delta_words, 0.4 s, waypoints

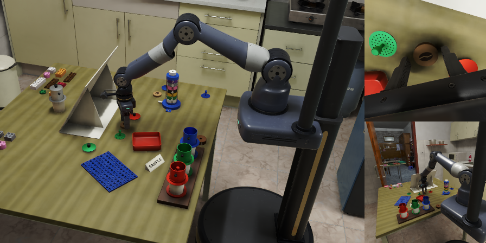R -196 1009 1442, 0 100 0, -34 0 94, 56. Base. Camera 1813, 3 57 82, 100 -5 0

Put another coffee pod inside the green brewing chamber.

R down 7 tipaway 0 B500500500
